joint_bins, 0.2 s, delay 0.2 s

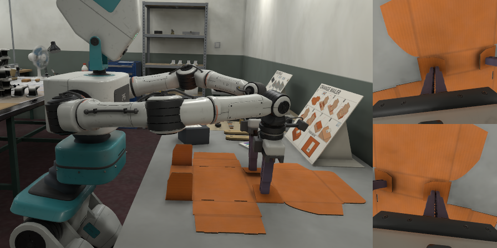R joints 98 27 -96 58 -75 87 -153, 600 -188 26, 0 16 -99, 5 -99 -16, 3. L joints 104 2 -113 48 -58 77 -136, 591 5 21, 1 -17 -99, 5 -98 17, 5. Torso joints 209. Base. Camera 418 -1122 421, -5 97 -22, 100 6 2

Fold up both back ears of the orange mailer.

128 128 128 128 128 128 128 13 129 129 128 129 128 128 128 14 128 128 128 128
